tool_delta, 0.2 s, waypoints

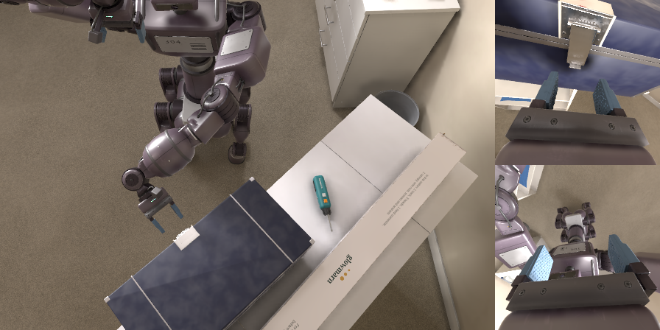R -327 752 713, 0 100 0, -100 0 2, 94. L -235 1131 309, 61 36 -70, -75 -1 -66, 60. Camera 1306, 0 91 41, 100 0 0

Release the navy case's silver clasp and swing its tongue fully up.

R499500499500500500500 L494499513500502500500
